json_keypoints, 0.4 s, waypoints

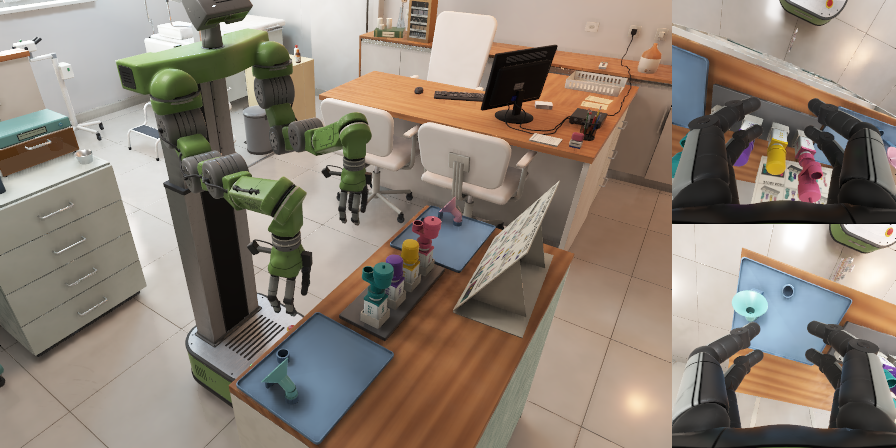R 654 -407 224, 0 -1 -100, -32 95 -1, 52, tips 19 -34 147, 18 34 147, -18 34 146, -18 -34 147. L 566 -26 223, 1 1 -100, -32 95 0, 52, tips 18 34 146, 18 -34 146, -18 -34 146, -18 34 147. Base. Camera 1216 -1004 952, -49 68 -55, 81 58 -1
{"right": {"points": [653.0, -406.0, 344.3, 665.2, -440.9, 224.7, 641.9, -373.0, 224.0], "thumb": [18.6, -33.8, 146.6], "index": [18.4, 34.1, 146.6], "middle": [-18.4, 34.0, 146.4], "ring": [-18.4, -34.3, 147.0]}, "left": {"points": [565.3, -27.1, 342.7, 554.5, 7.7, 222.9, 577.6, -60.5, 222.6], "thumb": [18.3, 34.1, 146.4], "index": [18.4, -34.0, 146.3], "middle": [-18.4, -33.9, 146.4], "ring": [-18.4, 33.8, 146.6]}, "base": [0.0, 0.0, 0.000]}

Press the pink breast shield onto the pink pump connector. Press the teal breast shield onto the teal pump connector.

{"right": {"points": [658.0, -412.9, 336.9, 668.4, -443.9, 217.0, 647.7, -382.5, 216.8], "thumb": [18.6, -32.5, 146.6], "index": [18.4, 31.8, 146.6], "middle": [-18.4, 33.7, 146.4], "ring": [-18.4, -32.1, 147.0]}, "left": {"points": [570.6, -12.4, 339.3, 561.3, 18.7, 219.3, 581.9, -42.6, 219.3], "thumb": [18.3, 32.8, 146.4], "index": [18.4, -32.8, 146.3], "middle": [-18.4, -32.7, 146.4], "ring": [-18.4, 31.6, 146.6]}, "base": [0.1, 0.0, 0.000]}
